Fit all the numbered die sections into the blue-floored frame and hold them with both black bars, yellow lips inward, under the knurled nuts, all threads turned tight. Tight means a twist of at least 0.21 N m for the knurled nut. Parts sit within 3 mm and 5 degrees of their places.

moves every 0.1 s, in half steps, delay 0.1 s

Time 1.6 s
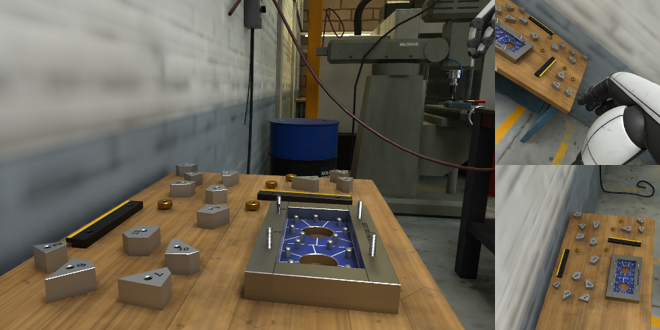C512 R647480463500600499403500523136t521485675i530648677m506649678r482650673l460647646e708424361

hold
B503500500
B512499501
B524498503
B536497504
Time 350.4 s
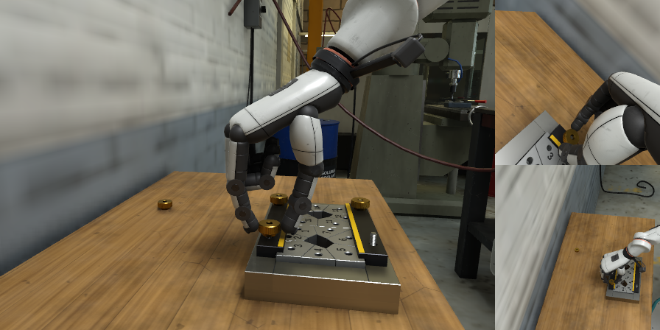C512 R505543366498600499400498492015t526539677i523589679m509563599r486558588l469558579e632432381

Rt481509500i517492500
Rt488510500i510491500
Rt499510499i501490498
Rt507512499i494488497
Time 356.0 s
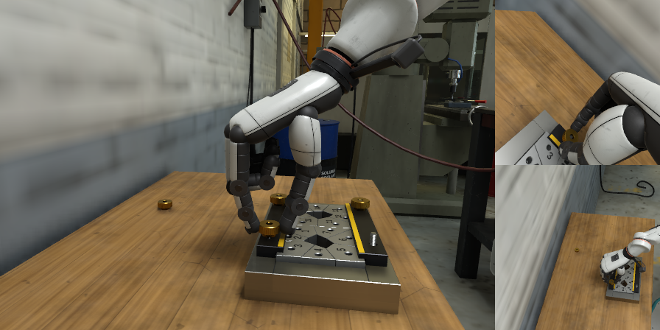C512 R505543366498600499400498492012t527542678i522586679m509563599r486558588l469558579e632432381

Rt492499500i508502500
Rt483503500i515498500
Rt481508500i518492500
Rt487510500i512491500
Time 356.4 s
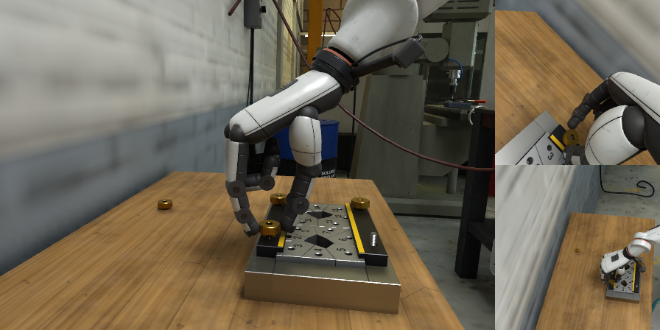C512 R505543366498600499400498492013t515541677i534587679m509563599r486558588l469558579e632432381

Rt497510499i503490499
Rt506511499i495488498
Rt510512498i492487496
Rt511508499i494491497
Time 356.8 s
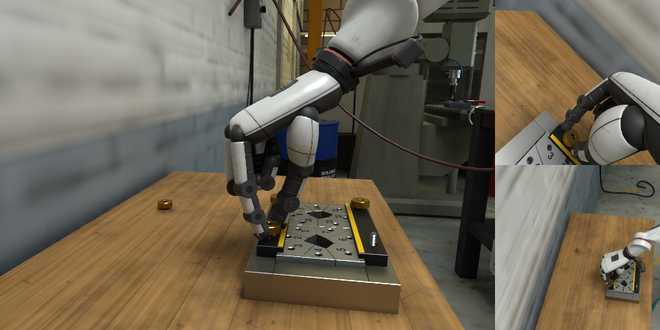C512 R505543366498600499400498492000t507550677i540577679m509563599r486558588l469558579e632432381

Rt511508499i494492497
Rt513508499i494493497
Rt513508498i492493496
Rt515509497i492492496
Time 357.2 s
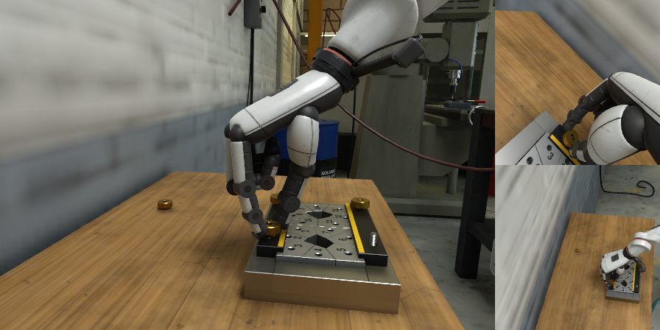C512 R505543366498600499400498492002t510548678i537579679m509563599r486558588l469558579e632432381

Rt515510496i492491495
Rt514512496i492489495
Rt513514496i493488496
Rt511515496
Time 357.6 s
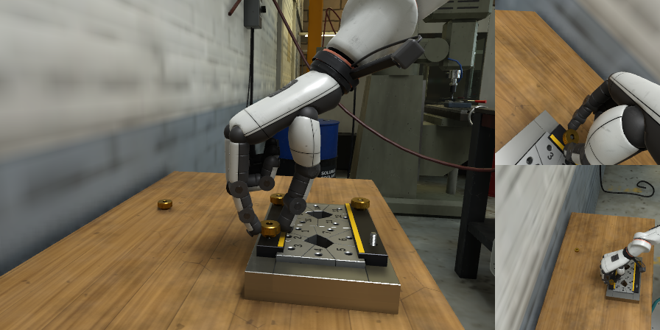C512 R505543366498600499400498492010t521543677i526585679m509563599r486558588l469558579e632432381

Rt506501500i497500500
Rt503498499i498503499
Rt501497499i499503499
Rt495498500i505502500
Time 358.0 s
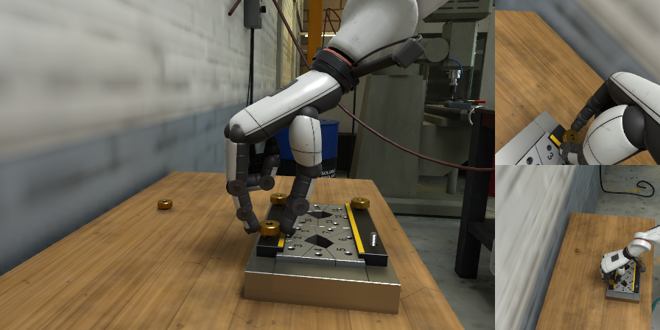C512 R505543366498600499400498492013t527541677i522587679m509563599r486558588l469558579e632432381

Rt486501500i513499500
Rt481506500i518495500
Rt483509500i516492500
Rt493510500i507491500
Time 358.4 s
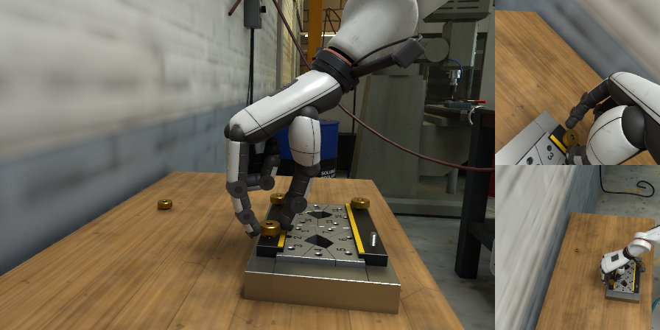C512 R505543366498600499400498492010t511543677i538585679m509563599r486558588l469558579e632432381

Rt503511499i498489498
Rt509513499i492487497
Rt512509499
Ri494491497
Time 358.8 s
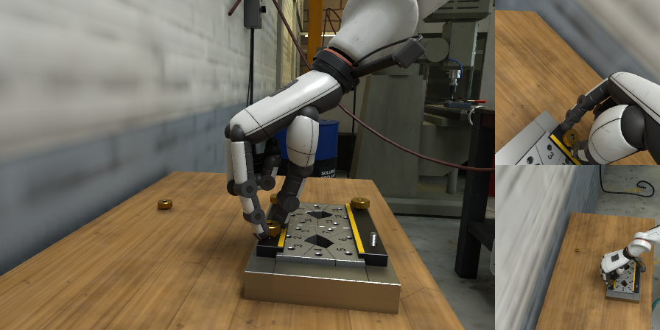C512 R505543366498600499400498492000t507549678i540578679m509563599r486558588l469558579e632432381

Rt512508498i493492496
Rt513509498i492492496
Rt514510497i492492496
Rt514511496i492490495
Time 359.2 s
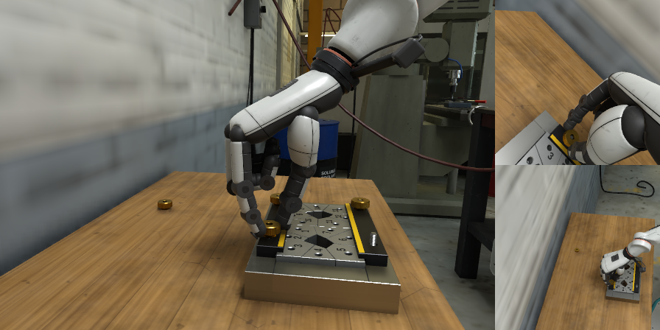C512 R505543366498600499400498492006t512545678i536581679m509563599r486558588l469558579e632432381

Rt514513496i492489496
Rt512514496i493488496
Rt510515496i495487496
R502498499t505501499i496500499
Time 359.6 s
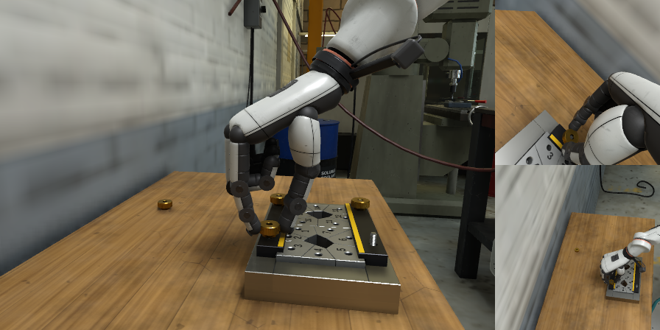C512 R505543366498600499400498492010t523543678i525585679m509563599r486558588l469558579e632432381

Rt503498499i498502499
Rt502497499i499504499
Rt498497500i502503500
Rt490499500i510501500
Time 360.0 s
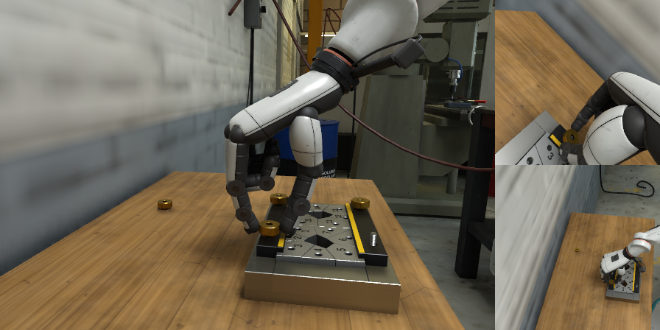C512 R505543366498600499400498492014t527541677i522587678m509563599r486558588l469558579e632432381

Rt482504500i516497500
Rt481509500i517492500
Rt489510500i510491500
Rt499511499i501490499
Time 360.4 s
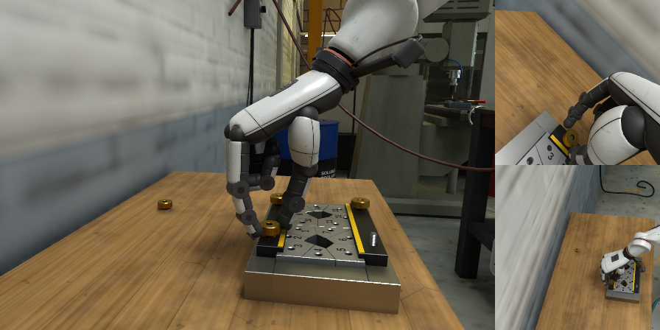C512 R505543366498600499400498492007t507545677i541583679m509563599r486558588l469558579e632432381

Rt508512499i494488498
Rt510512499i493488497
Rt511508499i494491497
Rt512508499
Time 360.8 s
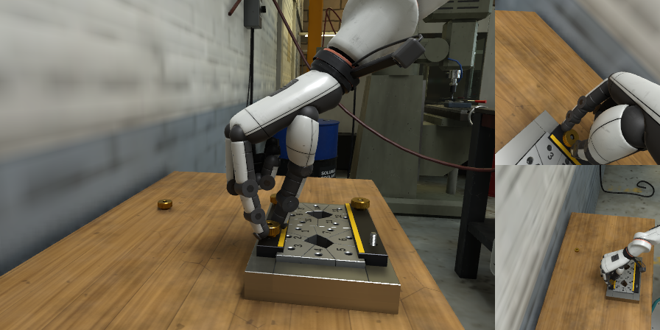C512 R505543366498600499400498492000t508550678i540577679m509563599r486558588l469558579e632432381

Rt513508498i493492496
Rt514508498i492492496
Rt515509497i491492496
Rt515510496i491490495
